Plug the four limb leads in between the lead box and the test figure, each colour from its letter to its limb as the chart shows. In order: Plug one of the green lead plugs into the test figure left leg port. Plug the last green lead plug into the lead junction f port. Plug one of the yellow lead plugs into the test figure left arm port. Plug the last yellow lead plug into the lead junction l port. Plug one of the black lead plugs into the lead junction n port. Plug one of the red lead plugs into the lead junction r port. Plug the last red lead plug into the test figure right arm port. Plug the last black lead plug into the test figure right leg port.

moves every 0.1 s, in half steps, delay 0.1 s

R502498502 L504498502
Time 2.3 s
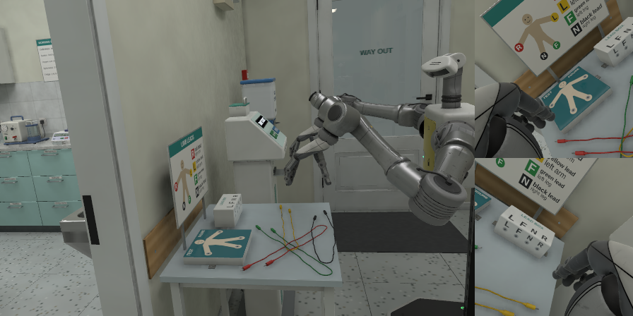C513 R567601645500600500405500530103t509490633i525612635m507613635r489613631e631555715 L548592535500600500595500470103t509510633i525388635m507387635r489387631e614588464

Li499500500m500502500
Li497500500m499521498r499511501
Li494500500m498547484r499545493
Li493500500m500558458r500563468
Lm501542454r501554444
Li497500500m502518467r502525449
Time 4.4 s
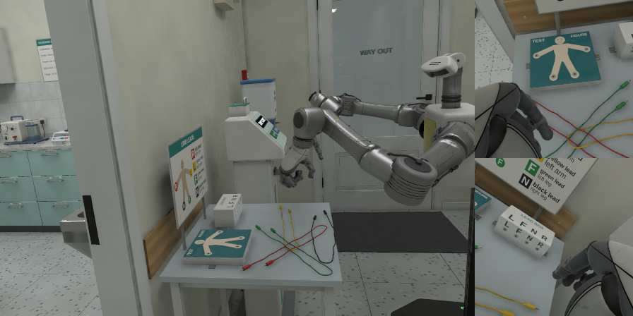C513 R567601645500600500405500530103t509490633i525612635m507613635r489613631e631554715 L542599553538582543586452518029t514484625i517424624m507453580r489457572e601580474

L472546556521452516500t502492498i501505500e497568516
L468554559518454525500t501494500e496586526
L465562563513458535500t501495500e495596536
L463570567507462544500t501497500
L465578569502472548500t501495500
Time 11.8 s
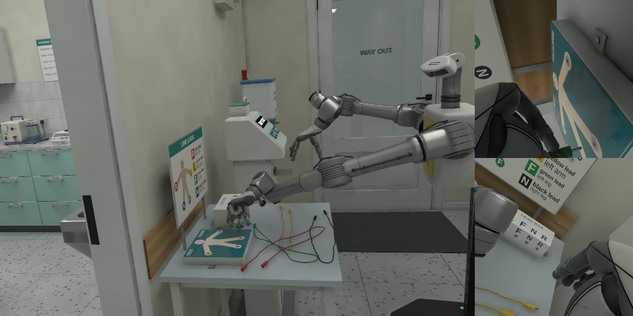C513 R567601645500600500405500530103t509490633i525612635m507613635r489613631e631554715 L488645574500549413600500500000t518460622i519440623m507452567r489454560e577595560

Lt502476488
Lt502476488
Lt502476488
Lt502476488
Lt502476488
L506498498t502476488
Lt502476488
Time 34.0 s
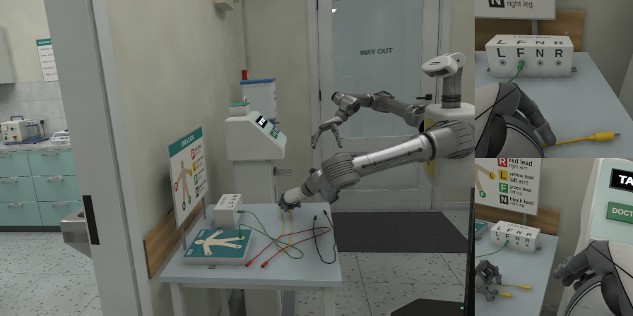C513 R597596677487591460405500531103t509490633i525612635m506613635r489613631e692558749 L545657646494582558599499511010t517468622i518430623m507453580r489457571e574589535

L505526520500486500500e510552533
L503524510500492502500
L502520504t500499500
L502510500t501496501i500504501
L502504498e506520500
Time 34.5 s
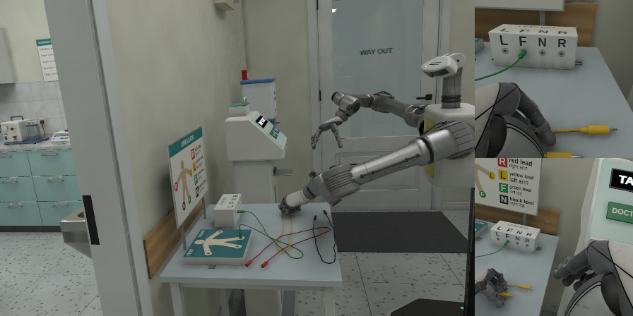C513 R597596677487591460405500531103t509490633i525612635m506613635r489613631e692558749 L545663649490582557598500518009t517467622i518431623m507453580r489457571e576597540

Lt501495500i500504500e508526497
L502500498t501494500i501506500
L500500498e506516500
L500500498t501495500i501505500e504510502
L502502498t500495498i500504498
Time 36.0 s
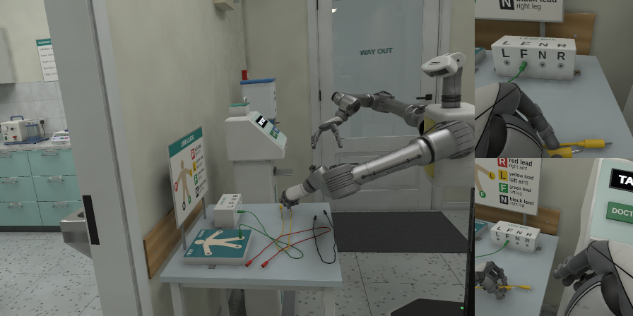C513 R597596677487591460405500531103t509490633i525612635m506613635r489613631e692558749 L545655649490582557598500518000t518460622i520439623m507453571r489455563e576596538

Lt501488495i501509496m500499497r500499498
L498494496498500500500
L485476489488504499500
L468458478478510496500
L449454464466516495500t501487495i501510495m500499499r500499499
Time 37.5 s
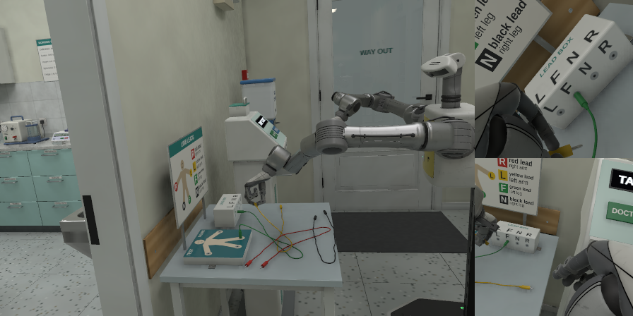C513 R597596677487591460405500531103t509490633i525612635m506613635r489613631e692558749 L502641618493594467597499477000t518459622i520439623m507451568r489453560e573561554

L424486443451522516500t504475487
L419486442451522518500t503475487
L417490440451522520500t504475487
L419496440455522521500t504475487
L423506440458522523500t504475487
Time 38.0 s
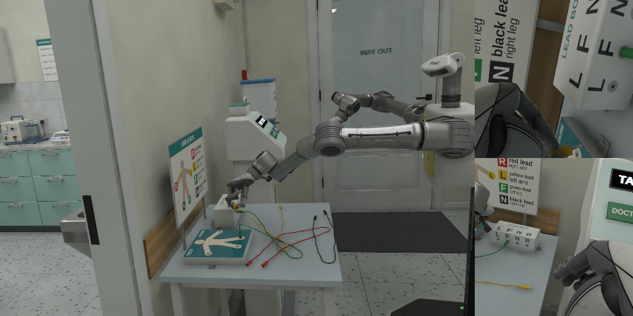C513 R597596677487591460405500531103t509490633i525612635m506613635r489613631e692558749 L480636602472570435591499459000t518458622i519439623m507451567r489453560e574567563

L434522447465518521500t504475487e510568523
L451536456473514516500t504475487e510580523
L472542472483510511500t504475487e513582513
L489538483490506507500t504475487
L497526488496504504500t504475487
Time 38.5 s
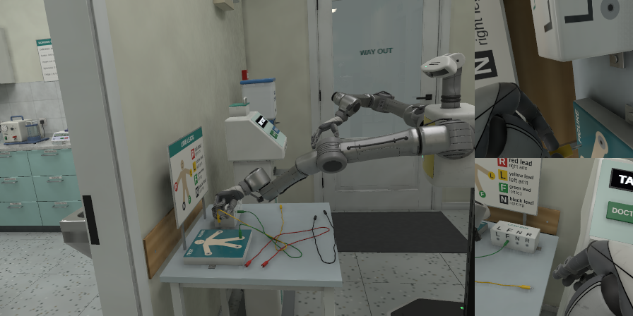C513 R597596677487591460405500531103t509490633i525612635m506613635r489613631e692558749 L467643592458551425587499450000t518458622i519439623m507451567r489453560e576583566

Lt503477488i504520488
Lt503483491i503515492m500500499
Lt502488495i502510496r500499499
Lt502488495
Lt502488495
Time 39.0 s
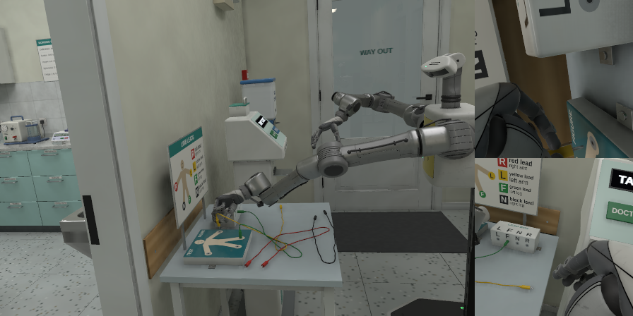C513 R597596677487591460405500531103t509490633i525612635m506613635r489613631e692558749 L467645592456550425586500449000t518458623i520438624m507451567r489453559e576584566

L506498496m500500501r500500501
L508498495
hold
hold
hold
L506500498
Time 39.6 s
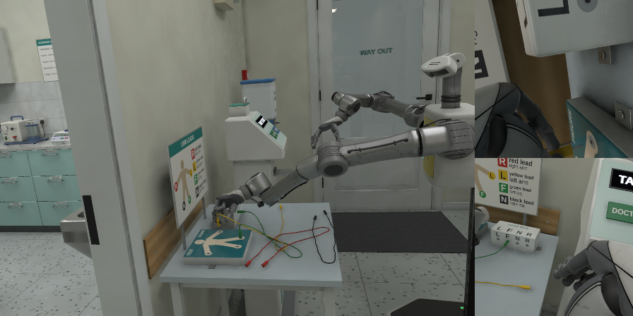C513 R597596677487591460405500531103t509490633i525612635m506613635r489613631e692558749 L467645592456550425586500449000t518458623i520438624m507451568r489453560e576584565

L508504497
L508506497
L508508497
L506508498
L504508498
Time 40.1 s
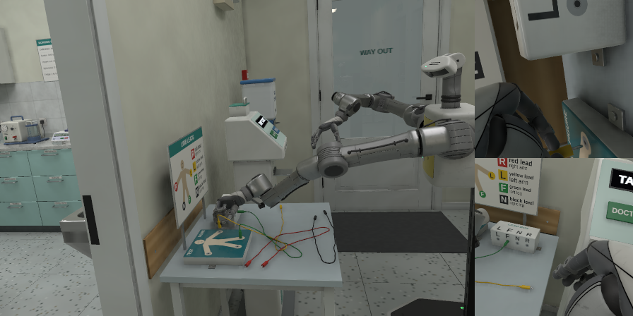C513 R597596677487591460405500531103t509490633i525612635m506613635r489613631e692558749 L468647592456550425586500449000t518458623i520438624m507451568r489453560e576585565

L502506498
L502504498
L504506498t502488494i501511495r500501500
Lt503485493i502513493
L504504496t503483491i502516491
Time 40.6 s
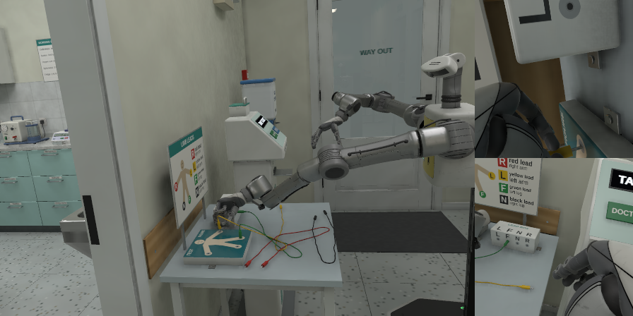C513 R597596677487591460405500531103t509490633i525612635m506613635r489613631e692558749 L468648592456550425586500449000t518458622i520438624m507451568r489453560e577587566

Lt503480490i503518490
Lt503478489i503520488
Lt504475486i505522486
Lt504475486
Lt504475487
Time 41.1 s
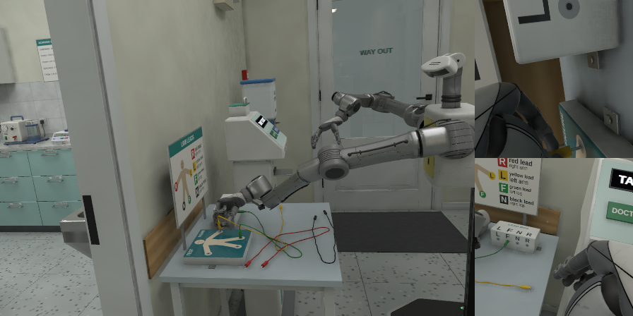C513 R597596677487591460405500531103t509490633i525612635m506613635r489613631e692558749 L468648592456550426586500449000t518459622i519438624m507451568r489454560e577587566

L504500496t504475487
L504492494t504475487
L506486494t504475487
L504486494t503478489i504520489
Lt503484492i503514493m500500499r500499499
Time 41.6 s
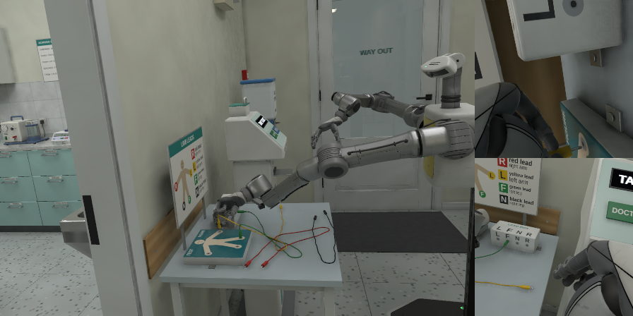C513 R597596677487591460405500531103t509490633i525612635m506613635r489613631e692558749 L468647592456550425586500449000t518458623i519438624m507451568r489454560e576585565

Lt502488494i502510495
L504496498
hold
Lm500500501r500501501
hold
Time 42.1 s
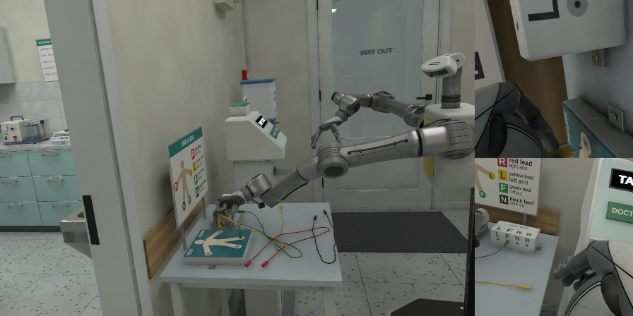C513 R597596677487591460405500531103t509490633i525612635m506613635r489613631e692558749 L468646592456550425586500449000t518459622i519438624m507451567r489453559e576585565

L500502498
L496506498
L498508500
L502506496
L506506498
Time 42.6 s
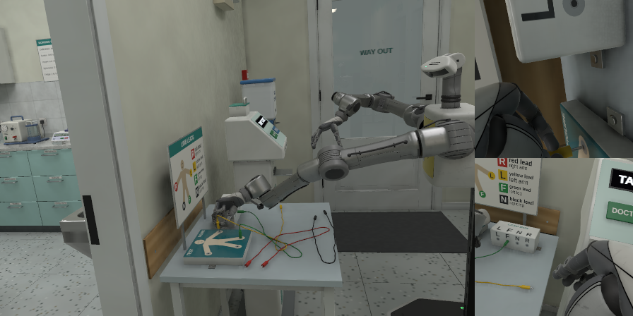C513 R597596677487591460405500531103t509490633i525612635m506613635r489613631e692558749 L467648592457550425586499449000t518459622i519438624m507451568r489454560e577588567

L506504496
L506502498
hold
Lt502485493i502512494
Lt503483492i503515493
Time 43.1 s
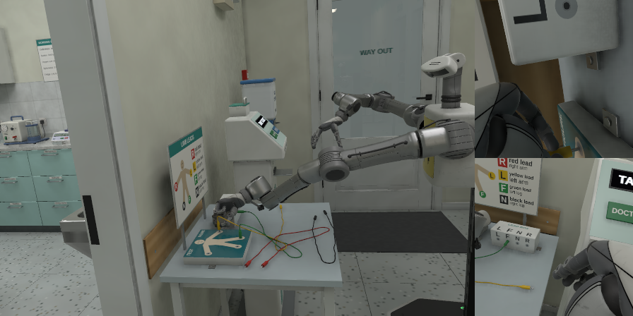C513 R597596677487591460405500531103t509490633i525612635m506613635r489613631e692558749 L467649593456550425586500449000t518459622i519438624m507451568r489454560e578589568

Lt503480490i503518491
L506502496t503477488i503520488
L508504495t504476487i502523485
L506508496t504476487
L506510496t504475487
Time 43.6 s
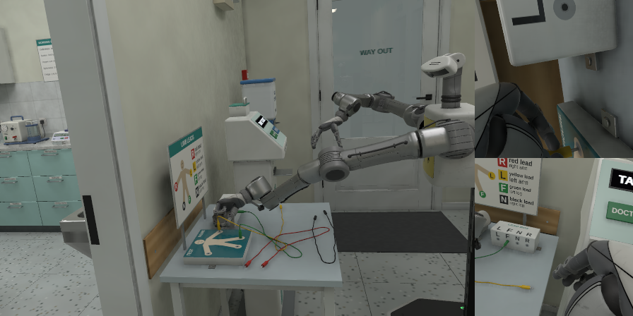C513 R597596677487591460405500531103t509490633i525612635m506613635r489613631e692558749 L467649593456550425586500449000t518459622i519438624m507451568r489454560e578589568

L506512496t504475486i505522486
L506512496t504475486
L506512496t504475486
L506514496t504475487
L504518496t504475487
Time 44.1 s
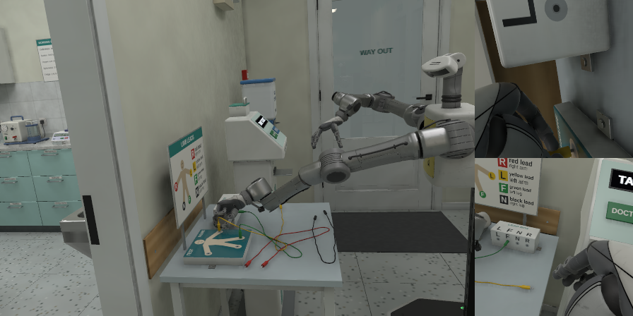C513 R597596677487591460405500531103t509490633i525612635m506613635r489613631e692558749 L467651593456550425586500449000t518459622i519438624m507451568r489454560e579592569

L506518496t504475487
L506516496t504475487
Lt504475487i505522487
Lt504475487
Lt504475487
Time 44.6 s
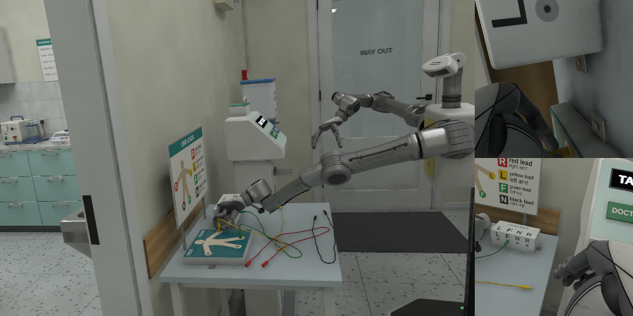C513 R597596677487591460405500531103t509490633i525612635m506613635r489613631e692558749 L467652593456550425586500449000t518459622i519439624m507451568r489454560e579593569

Lt503478489i504519489
L504502496t501490496i501508496
L504498496t500501500i500500501
L504496496i500499500
L504496496t500501500
Lt500501500i500498500
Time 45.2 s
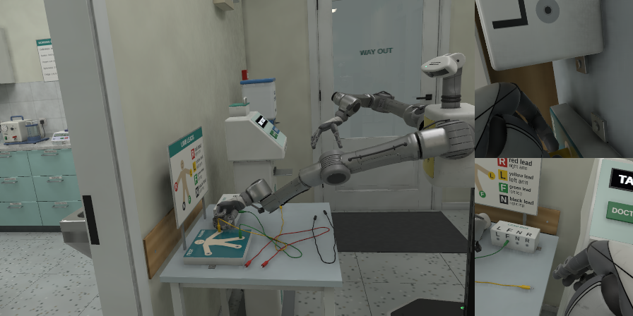C513 R597596677487591460405500531103t509490633i525612635m506613635r489613631e692558749 L467652593456550426586500449000t518461623i519438624m507451568r489454560e579593569

L506494498t500502500i500497500
L515484513504500500500t499506500i499494500m500501502r500501502
L526474530508500497500t499508500i499494500m500502507r500501506
L545458539515500491500t499505500m500502508r500501506e479430482
L561442536523498484500m500501508r500501506e477402460
L576426522535498479500m500500506r500501505e475384428
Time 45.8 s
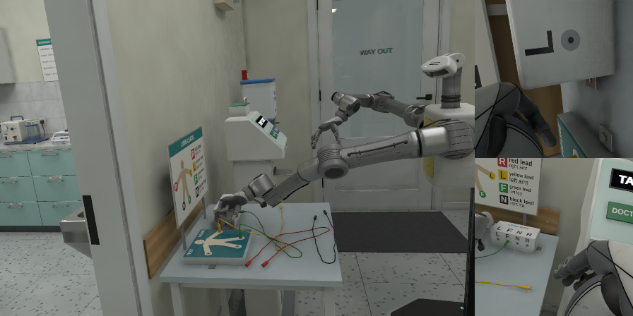C513 R597596677487591460405500531103t509490633i525612635m506613635r489613631e692558749 L473646600458558430586500449009t517468623i518431624m507454575r489455566e575577563

L585420506542498475500m500500502r500501504
L588416491546498473500m500499502r500501503
L589418483548498470500
L589424477548500468500m500499502e515430383
L588428473550500468500m500500501e525438382
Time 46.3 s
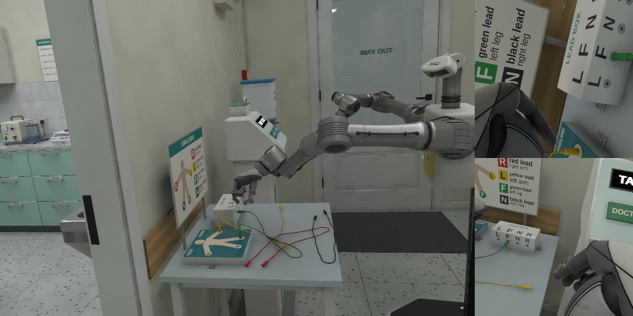C513 R597596677487591460405500530103t509490633i525612635m506613635r489613631e692558749 L496628601474587458586501449010t517468623i518430624m507453579r489457571e574552532

L590432469548498468500
L594436467548498468500
L596444467548500468500
L598452465550500470500
L602470464548500470500e555496398
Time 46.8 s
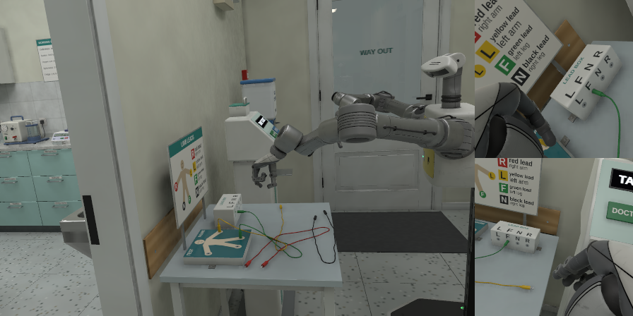C513 R597596677487591460405500530103t509490633i525612635m506613635r489613631e692558749 L521612595498600498586501449010t517468623i518430624m507453580r489457571e585544501

L603490462544500471500e559504401
L594512467538500475500e552516418
L580532470531500480500
L560542475523500484500
L543540483517500487500
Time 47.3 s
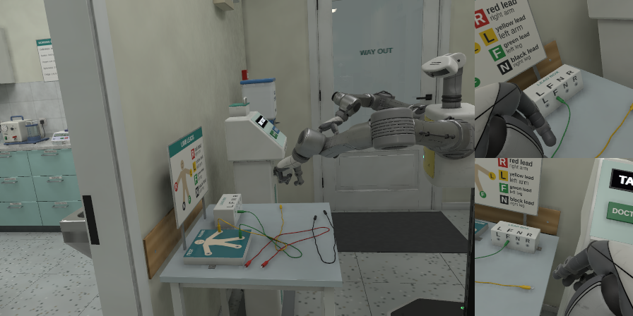C513 R597596677487591460405500531103t509490633i525612635m506613635r489613631e692558749 L545614588517594531586501449010t517468623i518430624m507453580r489457571e598548480

L523526490511500491500
L510510495
hold
hold
hold
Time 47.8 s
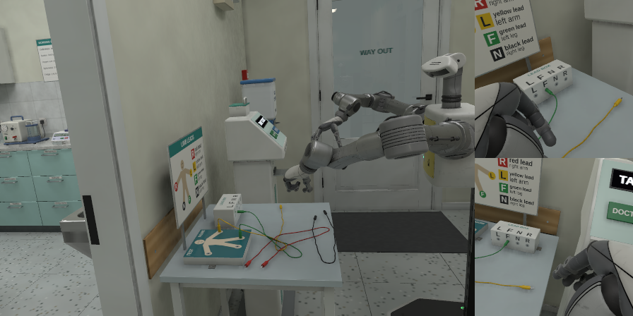C513 R597596677487591460405500531103t509490633i525612635m506613635r489613631e692558749 L549618587521590537586500450010t517468623i518430624m507453580r489457571e599551478

hold
L500500502
hold
hold
L502498500
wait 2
B501502505
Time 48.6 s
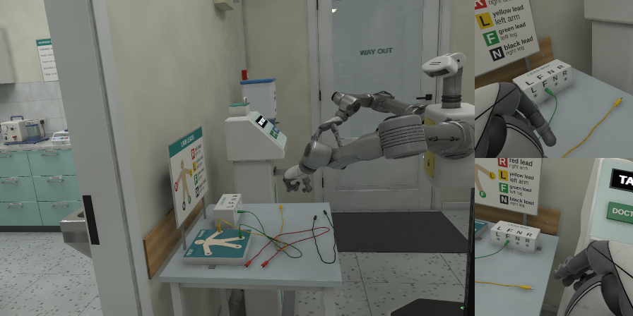C513 R597596677487591460405500531103t509490633i525612635m506613635r489613631e692558749 L549618587521590537586500449010t517468623i518430624m507453580r489457571e599551478

B505508515
B509515528
B512521540
B514527552
B517532561
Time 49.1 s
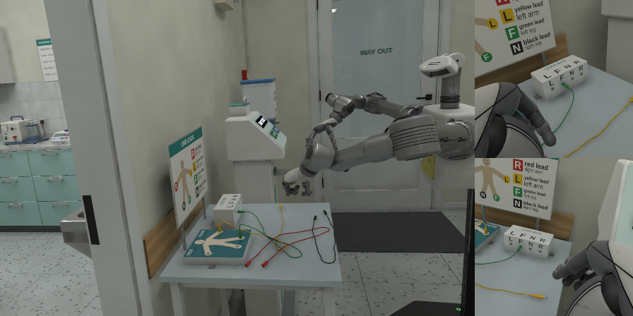C513 R584596661491591459402500522103t509490633i525612635m506613635r489613631e667558739 L544618568518591539591500458010t517468623i518430624m507453580r489457571e606551460

B519537569
B521540575
B521542579
B521542580
B521541578
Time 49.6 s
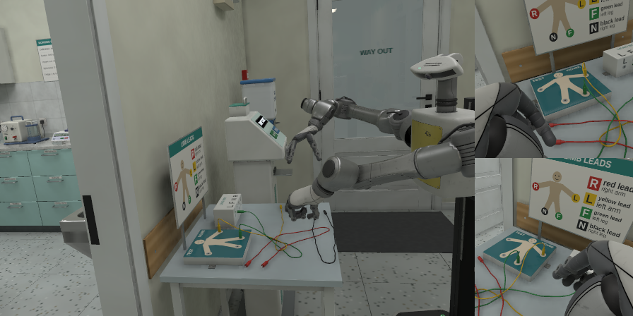C513 R555596609502591458400500495103t509490633i525612635m506613635r489613631e614558705 L541618509507590542599500483010t517468623i518430624m507453580r489457571e630551420

B521539575
B519537570
B517532561
B514527551
B512521541
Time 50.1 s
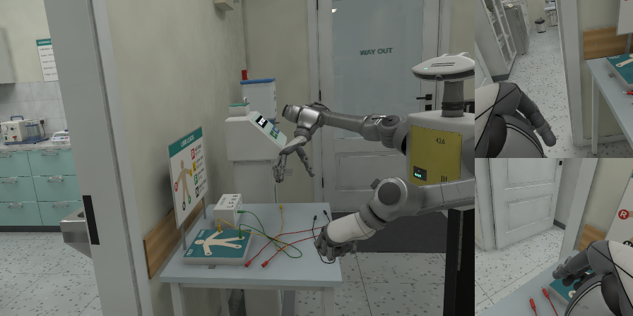C513 R541596554512591460404500471103t509490633i525612635m506613635r489613631e576558665 L553618453496590543600500508010t517468623i518430624m507453580r489457571e659551391

B508515528
B504507515
hold
hold
hold
